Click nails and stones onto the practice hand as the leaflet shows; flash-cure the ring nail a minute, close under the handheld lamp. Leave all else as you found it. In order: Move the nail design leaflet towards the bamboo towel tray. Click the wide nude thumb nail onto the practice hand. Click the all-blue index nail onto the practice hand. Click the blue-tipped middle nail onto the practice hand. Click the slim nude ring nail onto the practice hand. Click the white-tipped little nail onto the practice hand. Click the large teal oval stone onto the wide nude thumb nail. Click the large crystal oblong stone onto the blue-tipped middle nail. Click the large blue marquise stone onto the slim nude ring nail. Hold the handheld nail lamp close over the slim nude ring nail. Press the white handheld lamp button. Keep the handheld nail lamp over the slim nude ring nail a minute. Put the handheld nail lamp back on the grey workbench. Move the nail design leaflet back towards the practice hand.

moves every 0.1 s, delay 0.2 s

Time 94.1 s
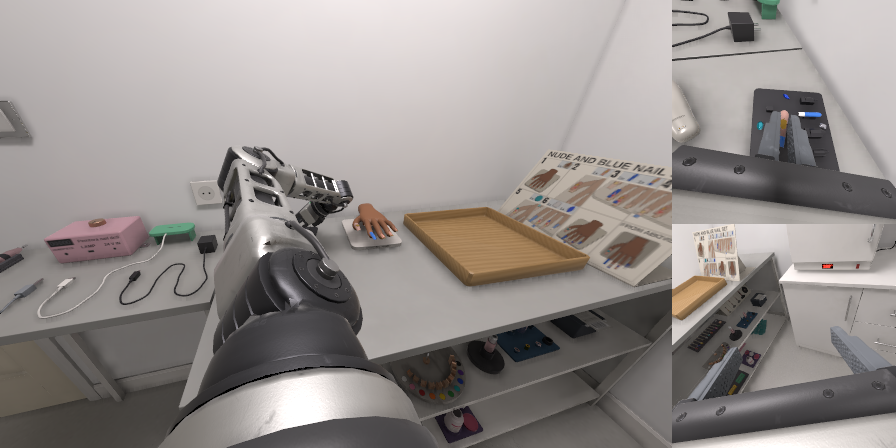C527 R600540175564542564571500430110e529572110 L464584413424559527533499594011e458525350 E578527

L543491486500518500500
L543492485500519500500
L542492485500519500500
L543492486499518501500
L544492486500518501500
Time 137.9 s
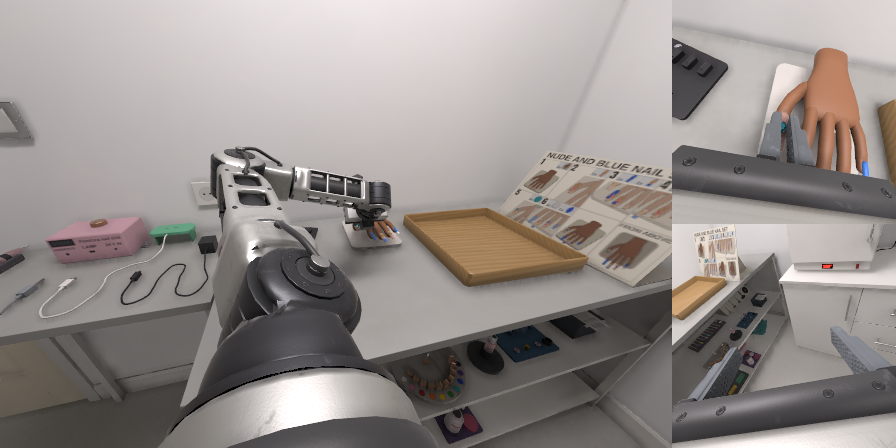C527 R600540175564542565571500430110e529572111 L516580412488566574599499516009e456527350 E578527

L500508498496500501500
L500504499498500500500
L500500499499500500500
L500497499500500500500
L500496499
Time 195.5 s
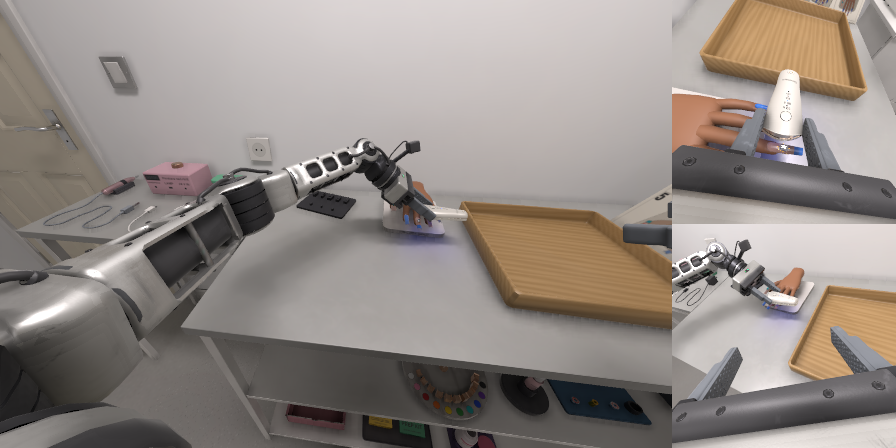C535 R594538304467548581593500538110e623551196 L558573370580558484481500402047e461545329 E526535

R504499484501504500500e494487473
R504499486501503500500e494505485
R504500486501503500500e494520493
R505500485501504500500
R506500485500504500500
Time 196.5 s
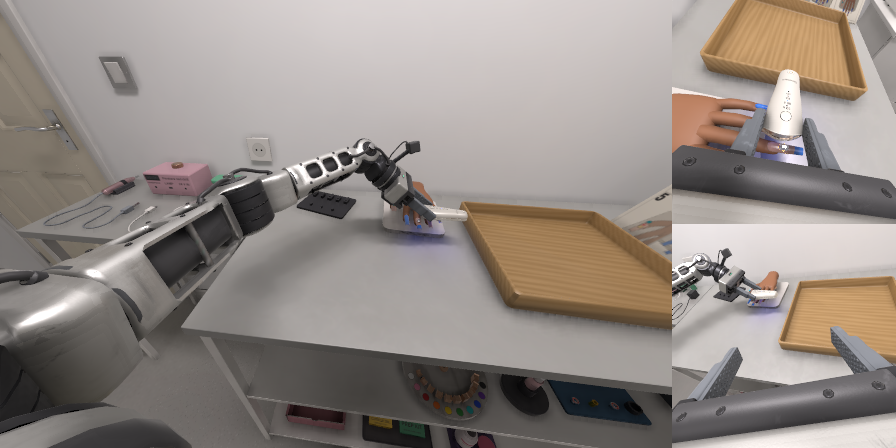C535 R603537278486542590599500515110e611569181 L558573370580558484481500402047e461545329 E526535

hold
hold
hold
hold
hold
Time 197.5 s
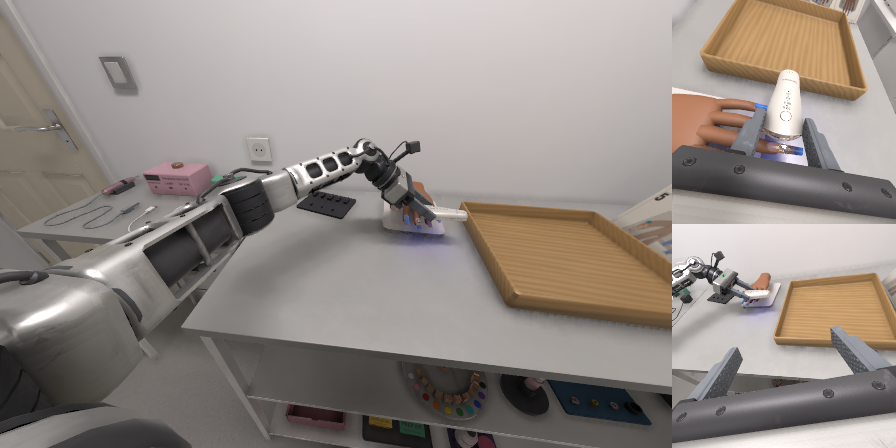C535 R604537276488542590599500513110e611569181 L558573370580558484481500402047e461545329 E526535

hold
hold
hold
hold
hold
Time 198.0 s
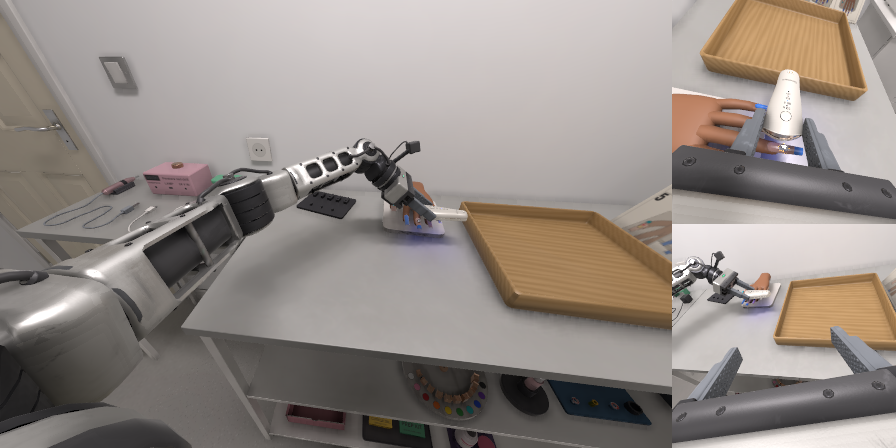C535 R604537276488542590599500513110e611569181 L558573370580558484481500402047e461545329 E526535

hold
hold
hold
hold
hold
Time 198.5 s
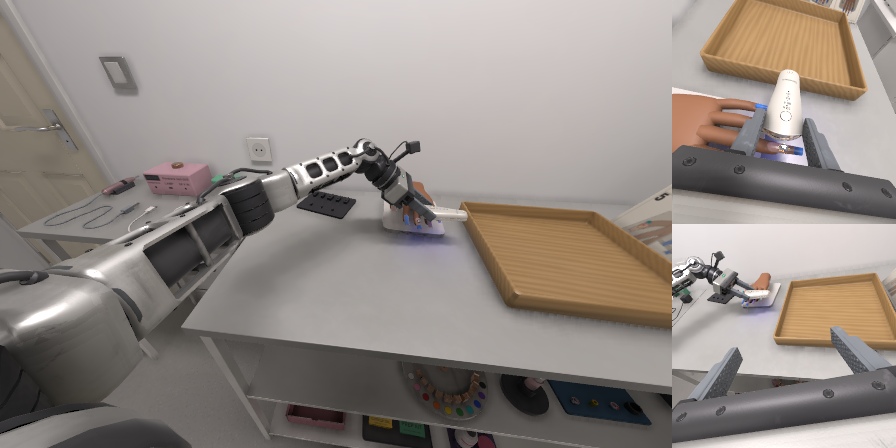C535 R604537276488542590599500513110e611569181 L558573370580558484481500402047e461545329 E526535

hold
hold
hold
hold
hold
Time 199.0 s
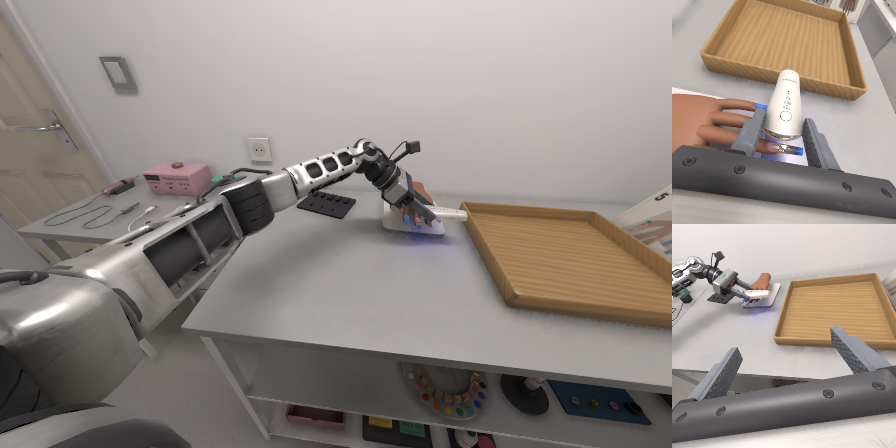C535 R604537276488542590599500513110e611569181 L558573370580558484481500402047e461545329 E526535

hold
hold
hold
hold
hold
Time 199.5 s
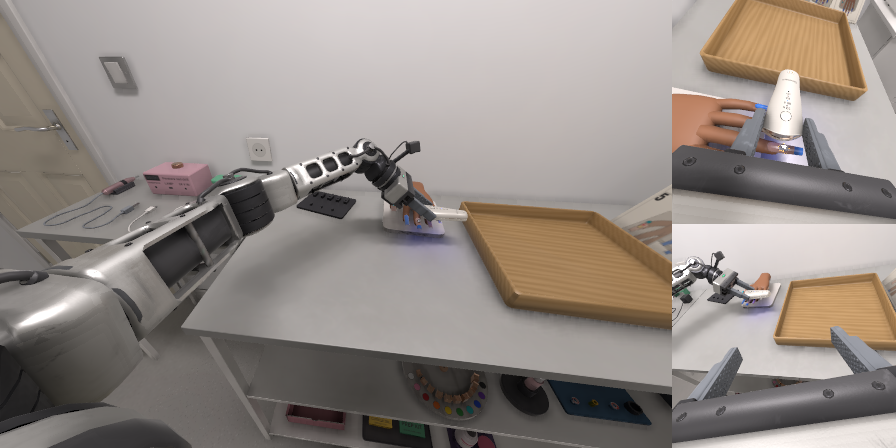C535 R604537276488542590599500513110e611569181 L558573370580558484481500402047e461545329 E526535

hold
hold
hold
hold
hold
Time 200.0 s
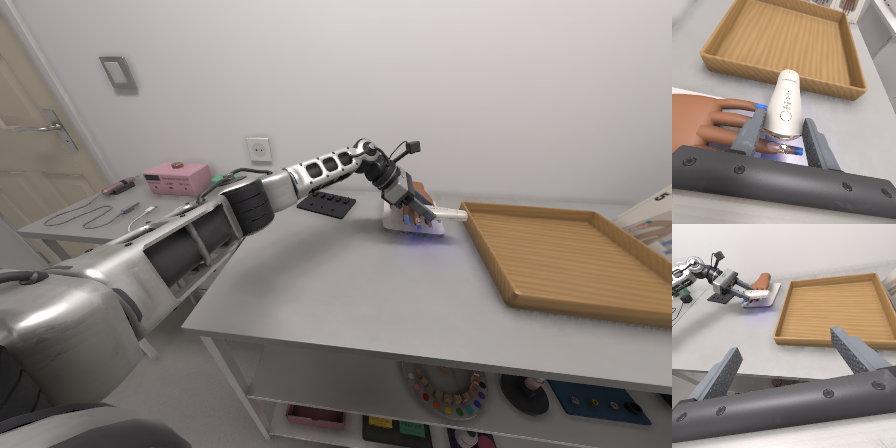C535 R604537276488542590599500513110e611569181 L558573370580558484481500402047e461545329 E526535

hold
hold
hold
hold
hold
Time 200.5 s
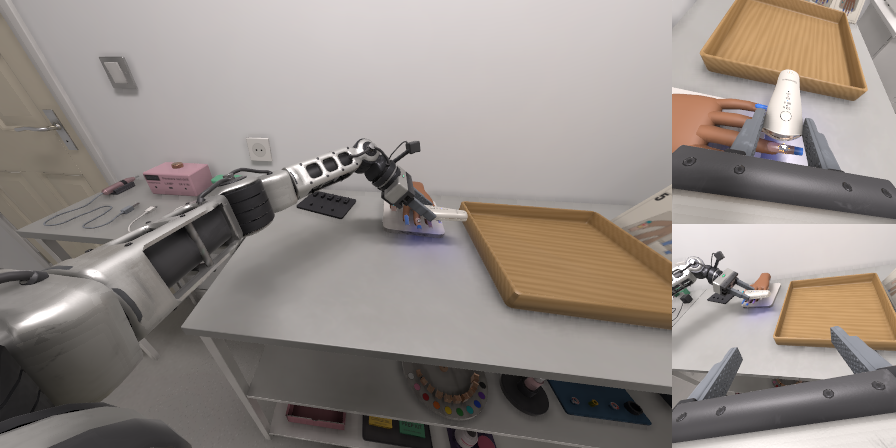C535 R604537276488542590599500513110e611569181 L558573370580558484481500402047e461545329 E526535

hold
hold
hold
hold
hold
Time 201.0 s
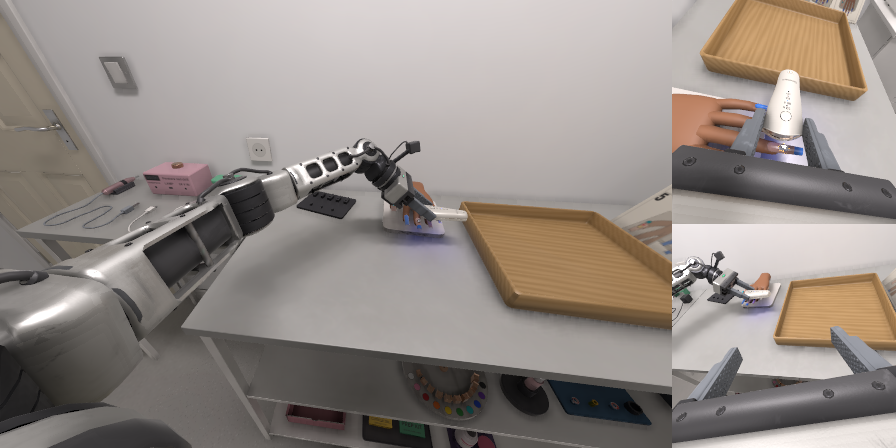C535 R604537276488542590599500513110e611569181 L558573370580558484481500402047e461545329 E526535

hold
hold
hold
hold
hold
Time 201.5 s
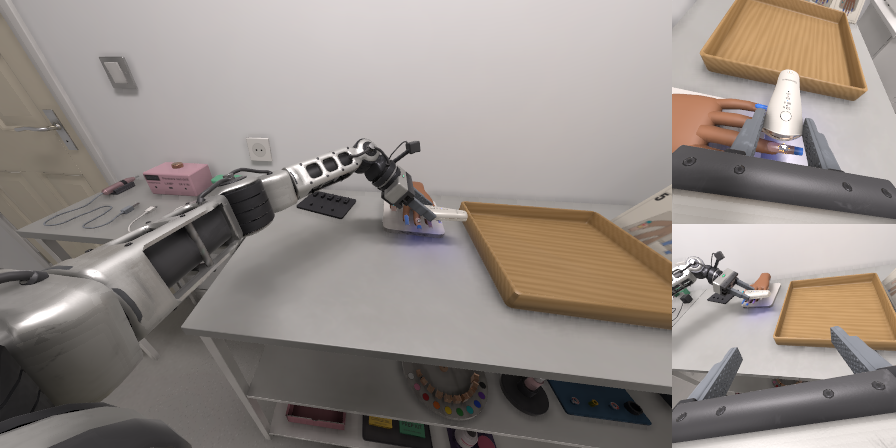C535 R604537276488542590599500513110e611569181 L558573370580558484481500402047e461545329 E526535

hold
hold
hold
hold
hold
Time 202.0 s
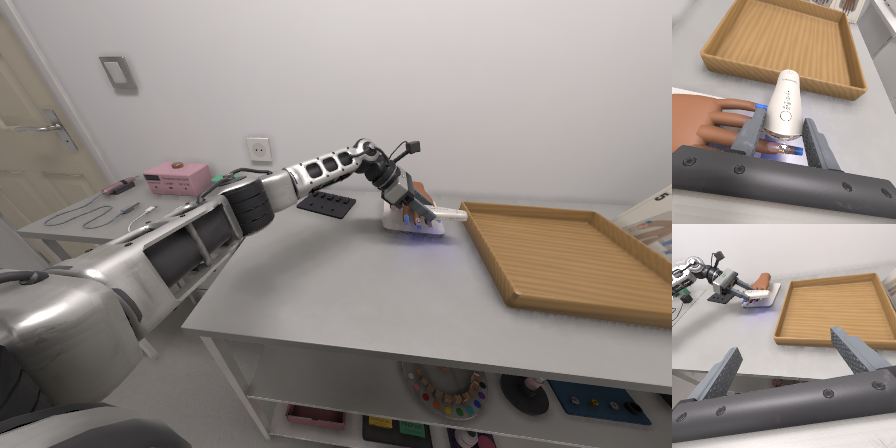C535 R604537276488542590599500513110e611569181 L558573370580558484481500402047e461545329 E526535

hold
hold
hold
hold
hold
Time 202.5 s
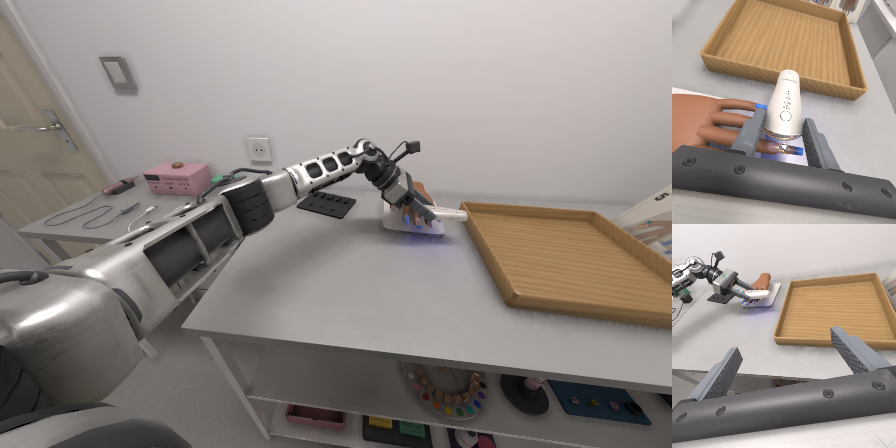C535 R604537276488542590599500513110e611569181 L558573370580558484481500402047e461545329 E526535

hold
hold
hold
hold
hold
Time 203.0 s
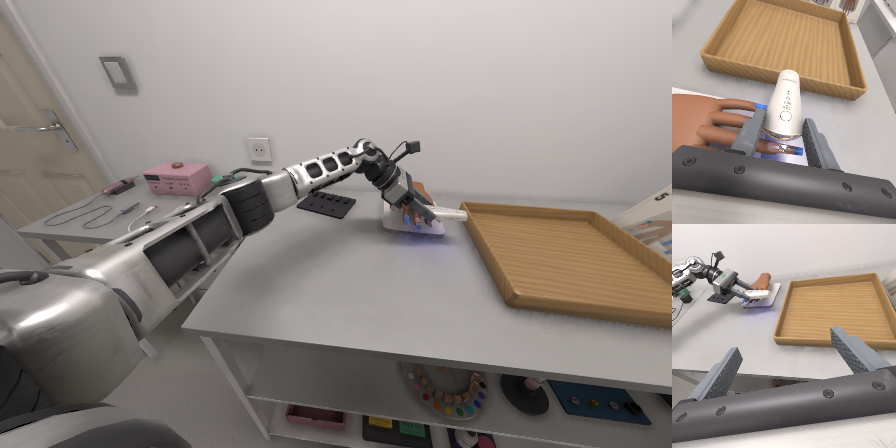C535 R604537276488542590599500513110e611569181 L558573370580558484481500402047e461545329 E526535

hold
hold
hold
hold
hold
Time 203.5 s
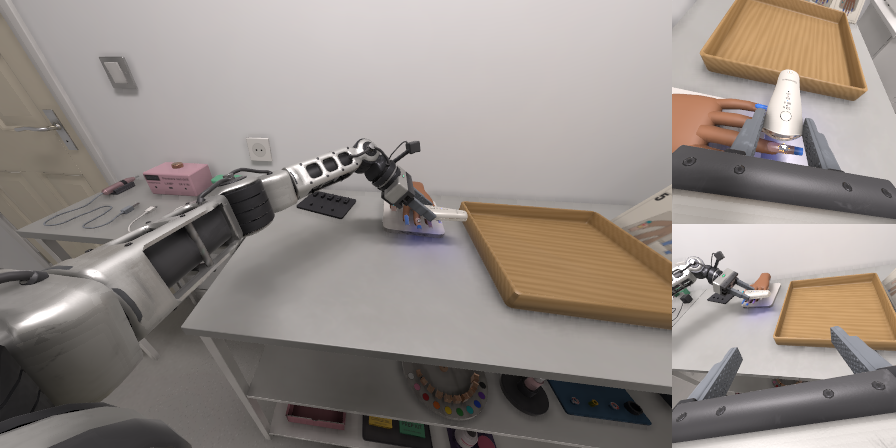C535 R604537276488542590599500513110e611569181 L558573370580558484481500402047e461545329 E526535

hold
hold
hold
hold
hold
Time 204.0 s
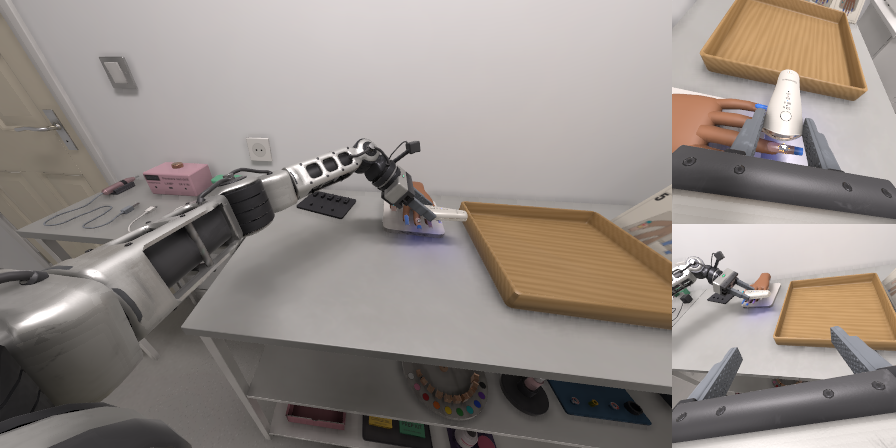C535 R604537276488542590599500513110e611569181 L558573370580558484481500402047e461545329 E526535

hold
hold
hold
hold
hold
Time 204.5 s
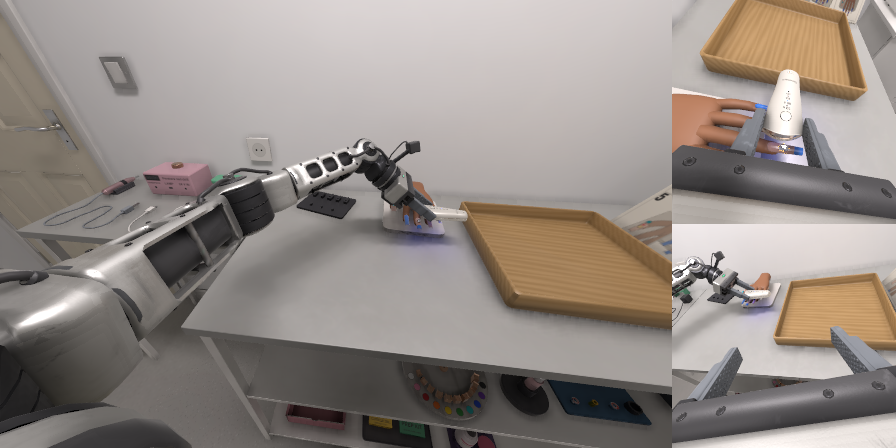C535 R604537276488542590599500513110e611569181 L558573370580558484481500402047e461545329 E526535

hold
hold
hold
hold
hold
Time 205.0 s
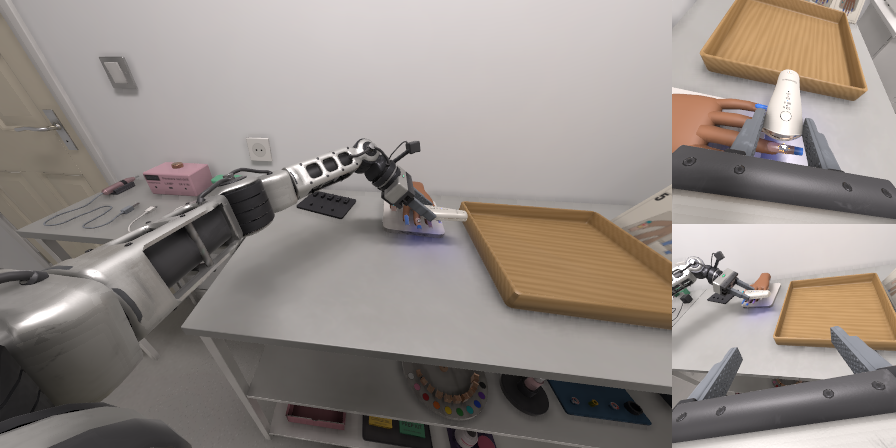C535 R604537276488542590599500513110e611569181 L558573370580558484481500402047e461545329 E526535

hold
hold
hold
hold
hold
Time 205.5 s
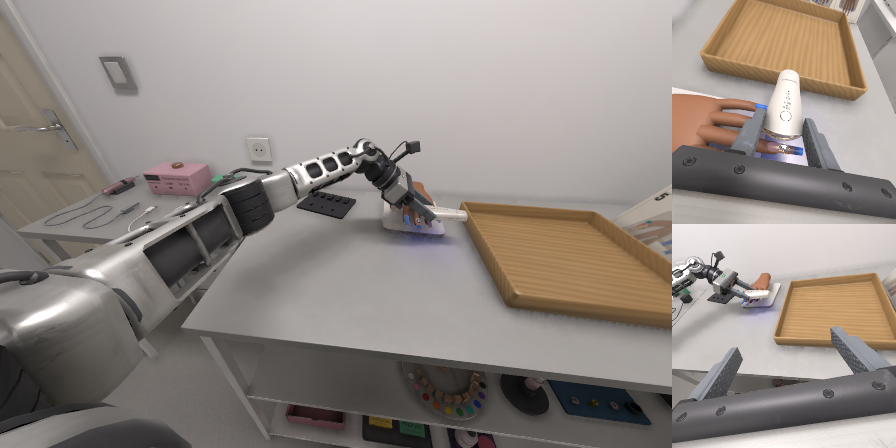C535 R604537276488542590599500513110e611569181 L558573370580558484481500402047e461545329 E526535

hold
hold
hold
hold
hold
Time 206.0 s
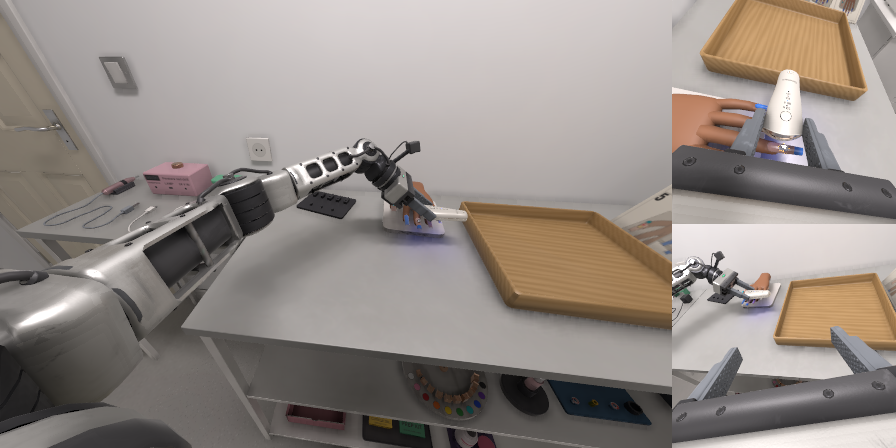C535 R604537276488542590599500513110e611569181 L558573370580558484481500402047e461545329 E526535

hold
hold
hold
hold
hold
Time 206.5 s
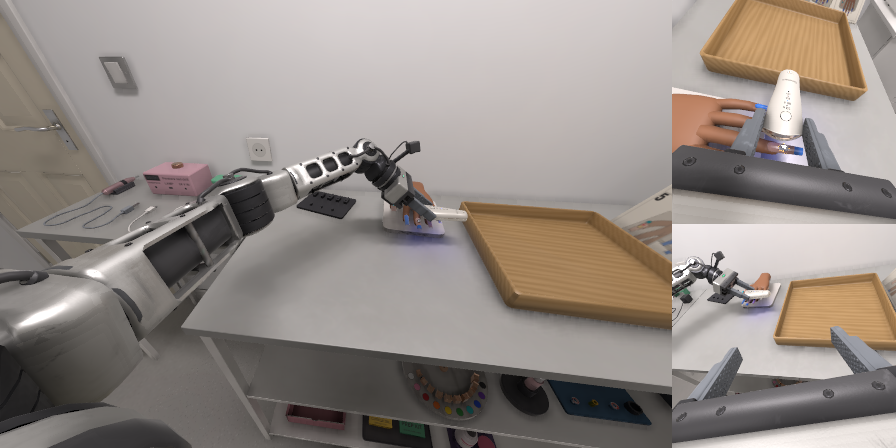C535 R604537276488542590599500513110e611569181 L558573370580558484481500402047e461545329 E526535

hold
hold
hold
hold
hold
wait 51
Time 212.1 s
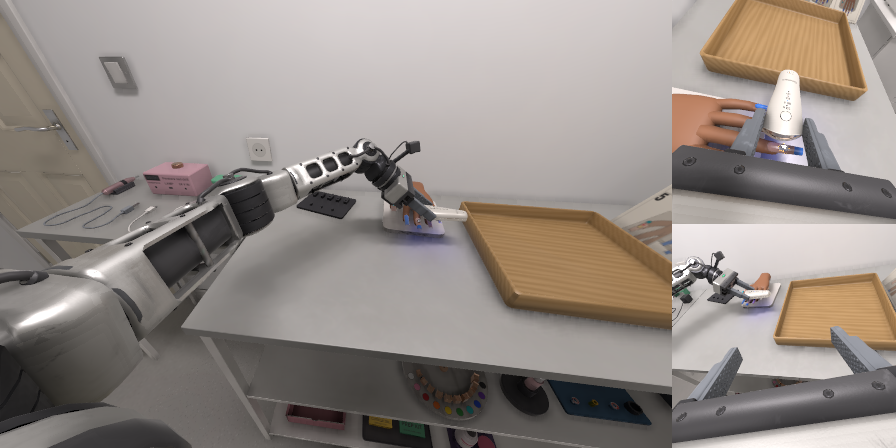C535 R604537276488542590599500513110e611569181 L558573370580558484481500402047e461545329 E526535

hold
hold
hold
hold
hold
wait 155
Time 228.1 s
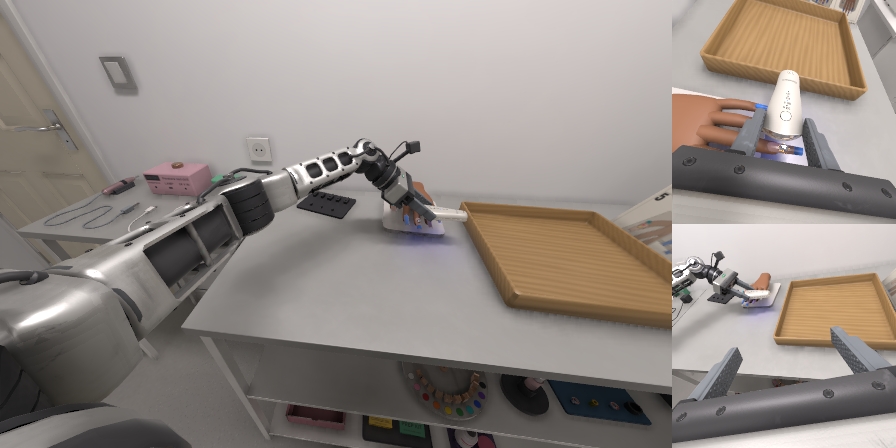C535 R604537276488542590599500513110e611569181 L558573370580558484481500402047e461545329 E526535

hold
hold
hold
hold
hold
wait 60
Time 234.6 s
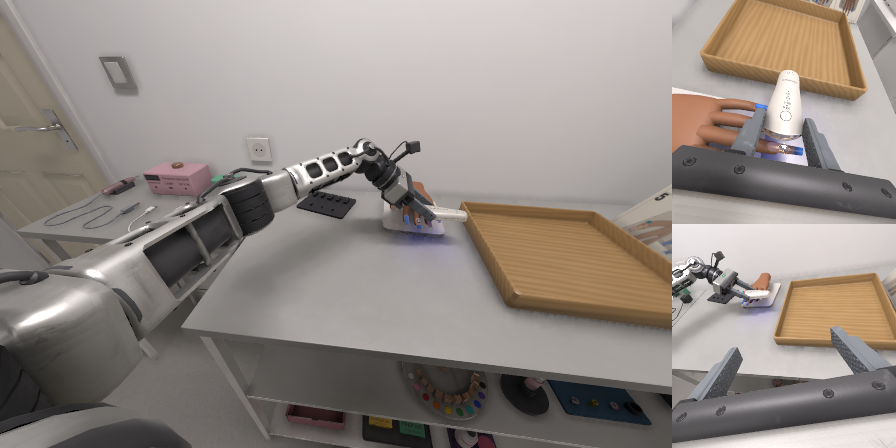C535 R604537276488542590599500513110e611569181 L558573370580558484481500402047e461545329 E526535

hold
hold
hold
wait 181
L484493502500498500500
L468486504500495500500
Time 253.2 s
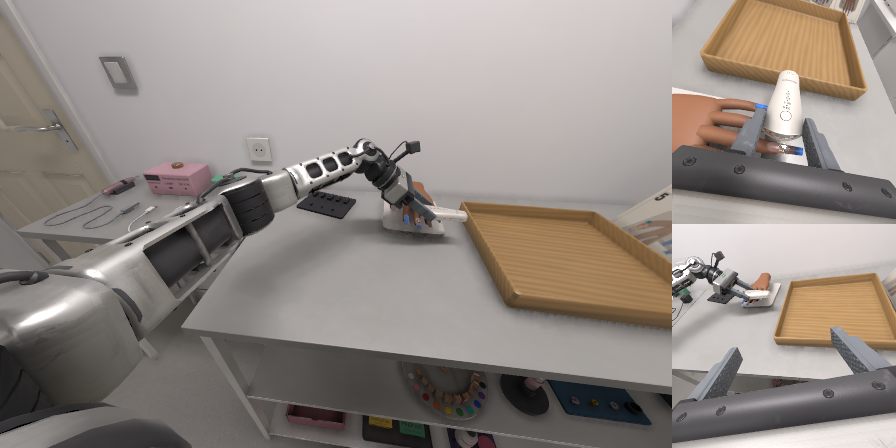C535 R604537276488542590599500513110e611569181 L558573370580558484481500402047e461545329 E526535

R499500500 L456489506500493500500
L452496505500494500500e449498498
L449500506499494500500e450499494
L449500506499494500500e454500491
L449500505500494500500e456501488
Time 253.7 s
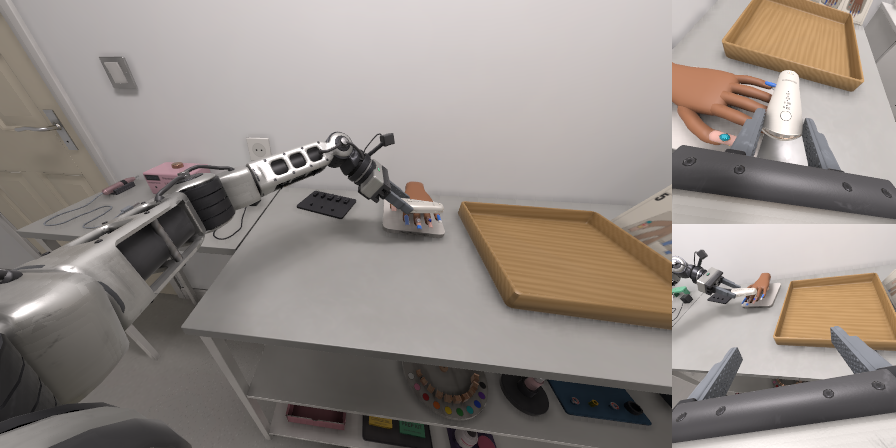C535 R603537276488542590599500514110e611570181 L538569372581558493491500400047e436544328 E526535

L449500506500494500500e459500486
L449500506500494500500e461498484
L450500506500494500500e464497483
L450500506500494500500e467497482
L450500506500494500500e469495481
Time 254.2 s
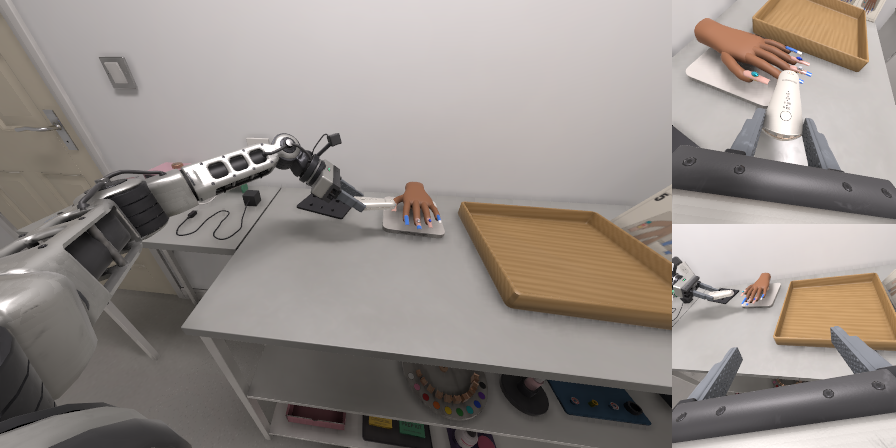C535 R603537276488542590599500514110e611570181 L510569375582558503503500400047e414544320 E526535

L449500506499494500500
L449499506499494500500
L449500506500494500500
L449501506500494500500
L449501506500493500500
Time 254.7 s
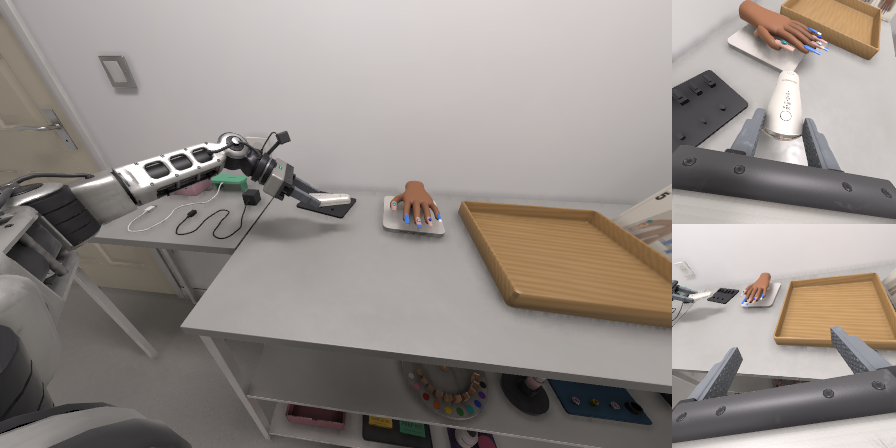C535 R604537276488542590599500513110e611569181 L482568378581558512515500401047e399541309 E526535

L452504506500494500500
L465516504500496500500
L479528503500497500500
L491536501
L497537500
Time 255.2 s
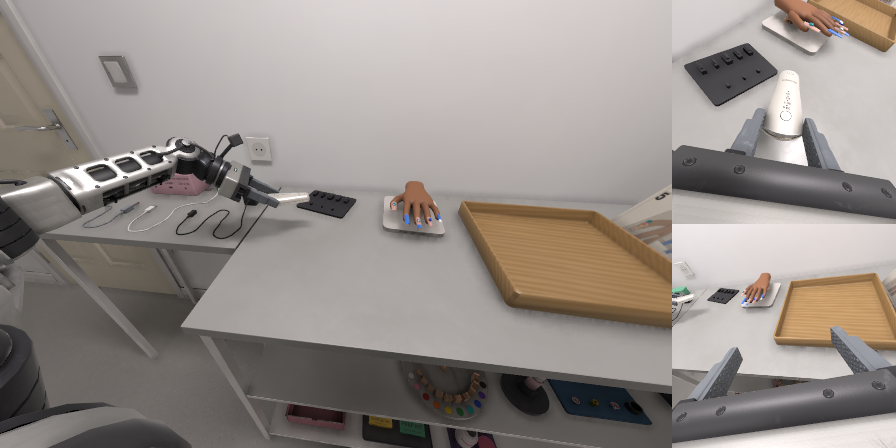C535 R604537276488542590599500513110e611569181 L459573381579558520524500403047e392540301 E526535

L501535500
L500529500
L500521500
L500513500
L500506500
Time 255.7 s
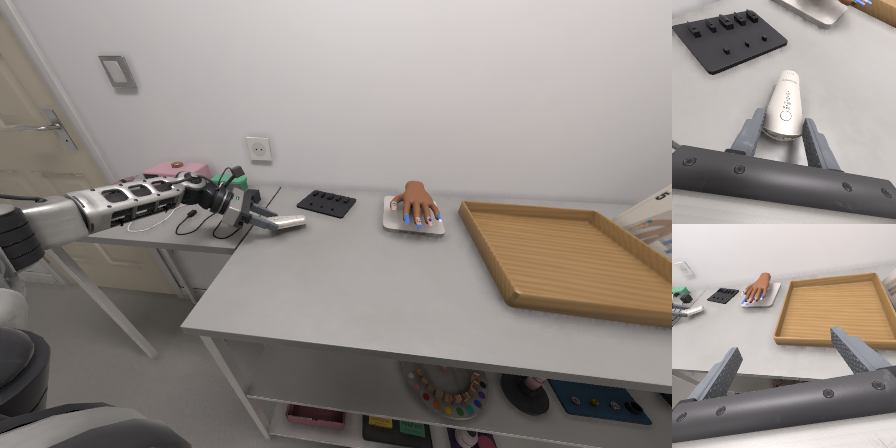C535 R604537276488542590599500513110e611569181 L457591381579558521525500403047e393544303 E526535

L500502500
hold
hold
hold
L500500500500500501528
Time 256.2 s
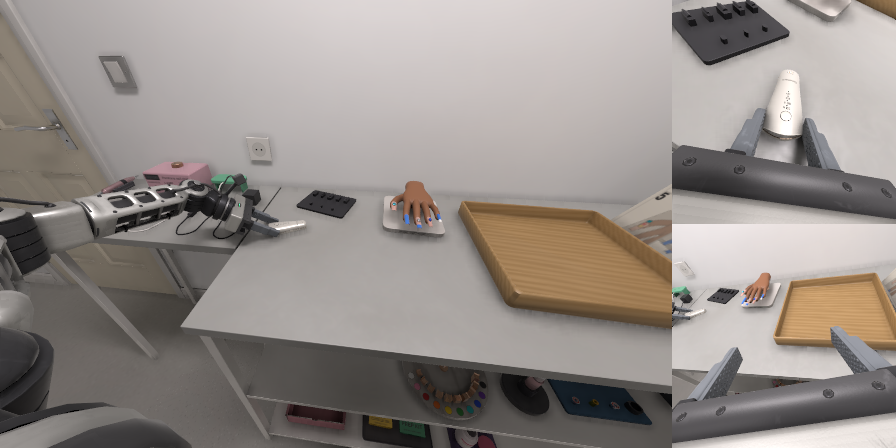C535 R603537276488542590599500513110e611569181 L457593381579557521525500403047e393544303 E526535

hold
hold
hold
L500489500
L500468500
L497453496500500499536
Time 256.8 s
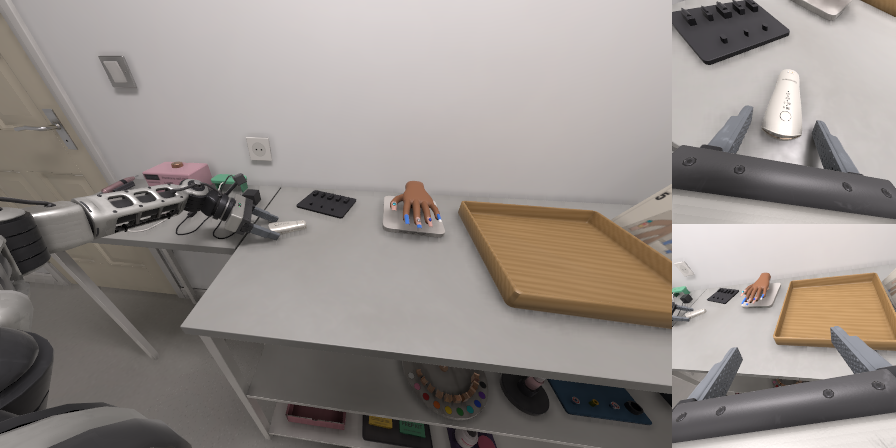C535 R604537276488542590599500513110e611569181 L457593381579558521525500403075e393544303 E526535

L492451488500500498500
L485458479500500497500
L480464471501500497500
L477468466501501496500
L476469465501501496500
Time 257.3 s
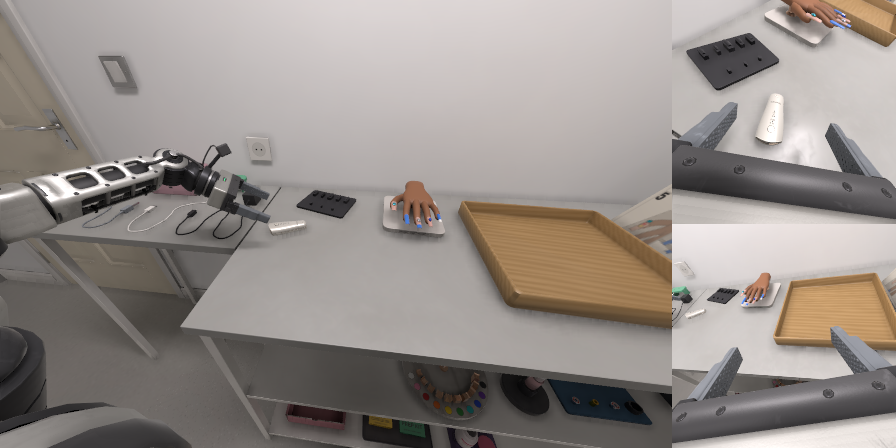C535 R603537276488542590599500513110e611569181 L453570374580556521526500403110e385535292 E526535

L476470466501500496500
L476470465501500495500e488487461
L475470465501501495500e491489462
L475470465501501496500e494489463
L476471466500501496500e496492463
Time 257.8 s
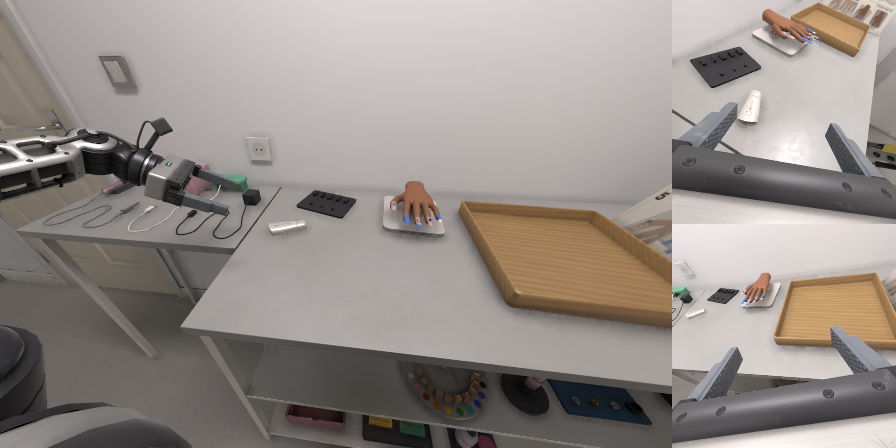C535 R604537276488542590599500513110e611569181 L440554355584549523526500403110e378526270 E526535

L476469466501501496500e498495465
L476469466501501496500e500496466
L476469465501500496500e501498467
L476470465501500496500
L475470466501501496500
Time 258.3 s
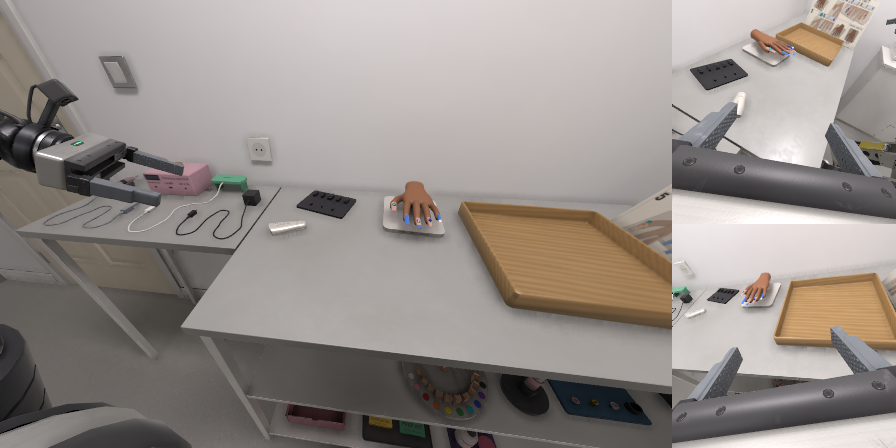C535 R603537276488542590599500513110e611569181 L426537336588542523525500403110e377522250 E526535

L481477474500501497500
L491489488
hold
L500500501
hold
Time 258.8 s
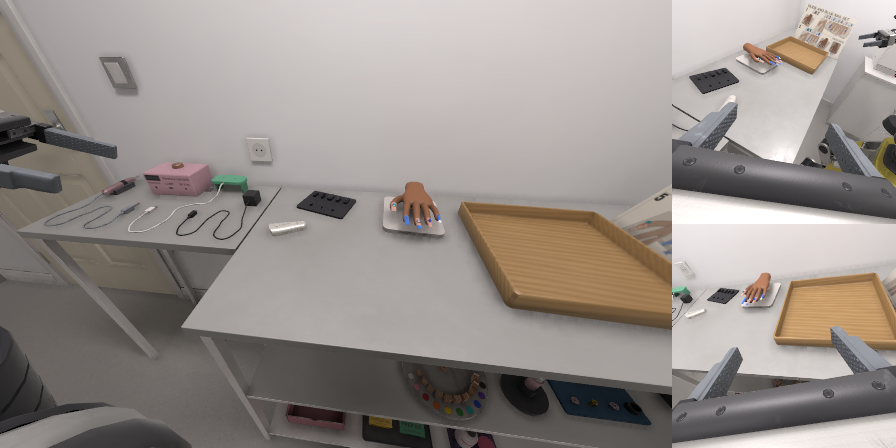C535 R603537276488542590599500513110e611570181 L417526323590538523525500403110e378522241 E526535

B500500498
B500500492
B500500484
B500500476
B500500468
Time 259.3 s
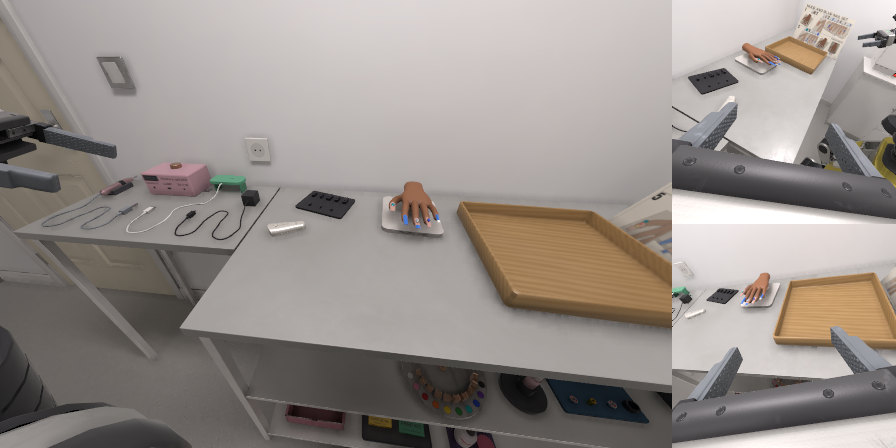C535 R604537276488542590599500513110e610570180 L418527324590538523525500403110e378522243 E526535

R500500499 L501500501 B500500460
R500500499500501500500 B500500453
B500500447
B500500441
R501500500 B500500435
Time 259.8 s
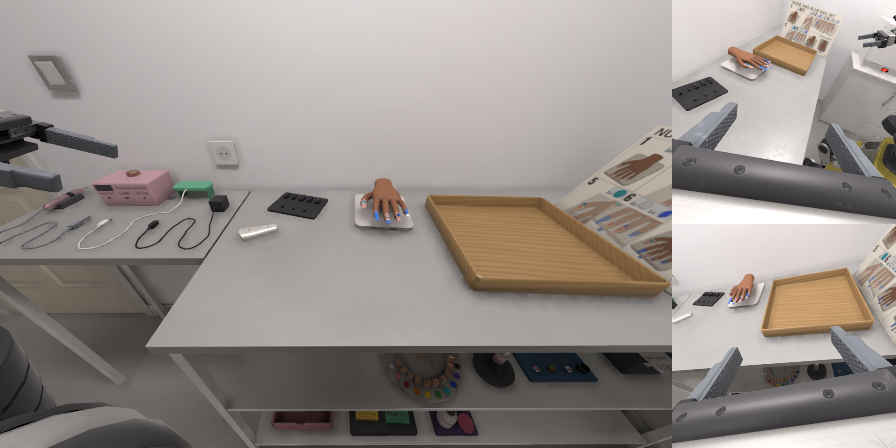C535 R604537276489542590599500513110e610570178 L418527324590538523525500403110e379522244 E526535

B500500429
L501500500 B500500425
B500500423
B500500421
B500500418
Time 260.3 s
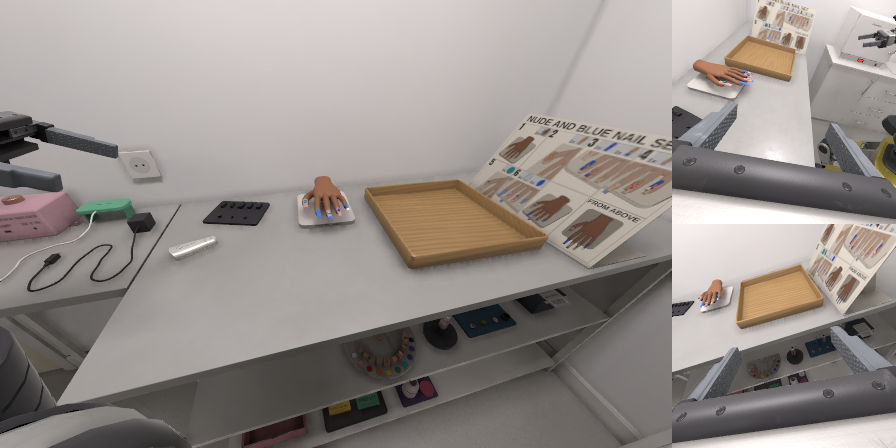C535 R604537276489542590599500513110e609570177 L418527324590538523525500403110e379522245 E526535

R500500499 B500500417
B500500418
B500500419
B500500420
B500500423
